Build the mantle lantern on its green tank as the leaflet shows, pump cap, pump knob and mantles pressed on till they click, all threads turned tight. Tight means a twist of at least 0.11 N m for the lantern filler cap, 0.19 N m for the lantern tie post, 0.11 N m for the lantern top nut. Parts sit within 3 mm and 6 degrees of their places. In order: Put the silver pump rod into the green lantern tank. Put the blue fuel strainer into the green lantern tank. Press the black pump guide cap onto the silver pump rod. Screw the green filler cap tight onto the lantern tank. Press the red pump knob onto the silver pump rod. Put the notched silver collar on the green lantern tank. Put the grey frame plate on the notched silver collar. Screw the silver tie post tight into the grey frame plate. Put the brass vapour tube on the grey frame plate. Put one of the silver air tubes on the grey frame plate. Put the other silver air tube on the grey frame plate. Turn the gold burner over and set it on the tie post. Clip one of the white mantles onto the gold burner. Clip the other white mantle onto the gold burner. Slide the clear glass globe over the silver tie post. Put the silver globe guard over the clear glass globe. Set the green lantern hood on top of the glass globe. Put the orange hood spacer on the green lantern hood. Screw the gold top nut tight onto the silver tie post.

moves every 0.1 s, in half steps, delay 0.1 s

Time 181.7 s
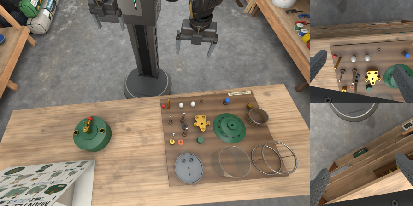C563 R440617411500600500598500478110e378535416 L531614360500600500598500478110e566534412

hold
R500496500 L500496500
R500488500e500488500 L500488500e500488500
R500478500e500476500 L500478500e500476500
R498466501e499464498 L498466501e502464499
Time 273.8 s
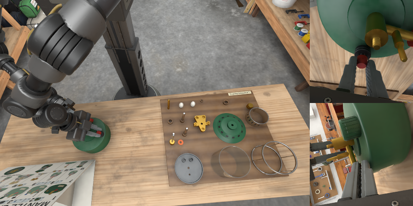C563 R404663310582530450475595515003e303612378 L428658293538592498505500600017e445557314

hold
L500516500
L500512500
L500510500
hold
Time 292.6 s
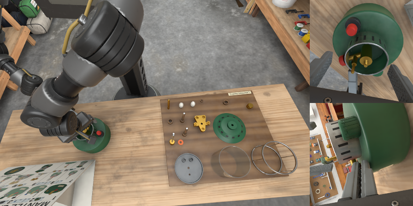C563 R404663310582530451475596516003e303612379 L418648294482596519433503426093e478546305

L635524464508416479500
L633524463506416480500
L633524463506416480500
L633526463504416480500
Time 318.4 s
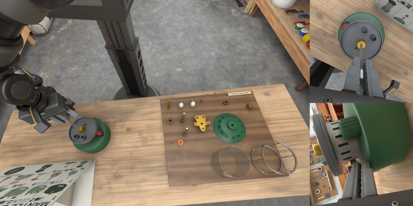C563 R404663310582530451475595516003e303612379 L412621295500600500404500474007e462518313

L496502500501628502500
L496502500501626502500e502502499
L496502500501626502500e504502498
L496502500501626502500e504502498
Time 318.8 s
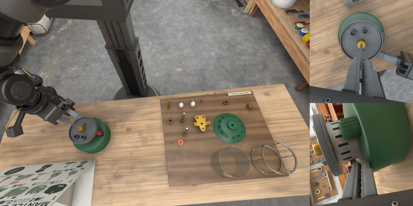C563 R404663310582530451475595516003e303612379 L412621295500600500419500558007e462517313

L497502499501628502500e504502498
L498502501501628502500e502502499
L498502501503626501500e502502499
L498502501503626501500e501504497
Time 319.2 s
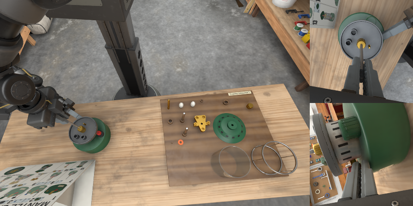C563 R404663310582530451475595516003e303612379 L412621295500600500494500600007e462517313

L498502501503628501500e501504497
L498502501503626501500e500500500
L498502501503626501500
L498502501502628499500
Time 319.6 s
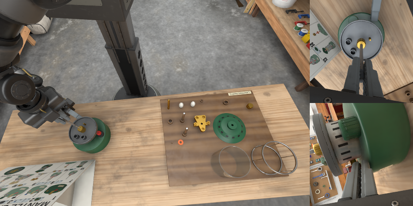C563 R404663310582530451475595516003e303612379 L412621295500600500573500568007e462517313

L500502500502628499500
L499502498502600499500
L499500498502552499500
L499500498500516500500
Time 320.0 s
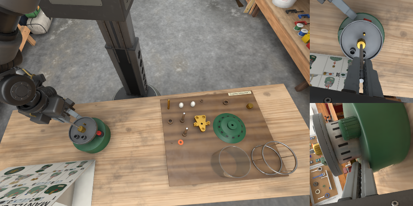C563 R404663310582530451475595516003e303612379 L412621295500600500600500491007e459513316

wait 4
L497500499
hold
hold
L497500499500500500510
L497500499500500500508
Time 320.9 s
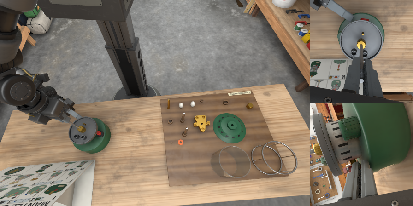C563 R404663310582530451475595516003e303612379 L412621295500600500599500484007e458513316

hold
hold
L499500498500474500500
L499502498500426500500
